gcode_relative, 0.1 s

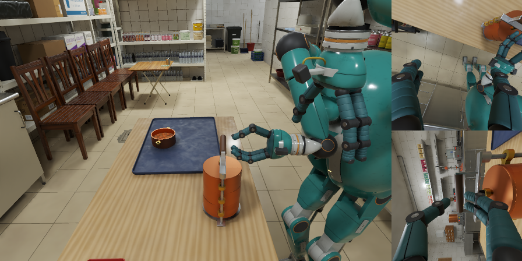R 491 71 250, 93 -36 -1, -1 1 -100, 26, tips 0 -21 145, 12 22 146, -12 22 147. L 424 291 387, 0 0 -100, -1 -100 0, 126, tips 0 75 145, 12 -74 147, -12 -74 147. Base. Camera 740 603 593, -21 -86 -46, -97 25 -3

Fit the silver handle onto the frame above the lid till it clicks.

T1 G91 G1 X-11.5 Y3.7 Z6.7 A0.0 B0.0 C0.0 S27.3
T1 M100 (thumb) 0.0 -1.1 -0.3
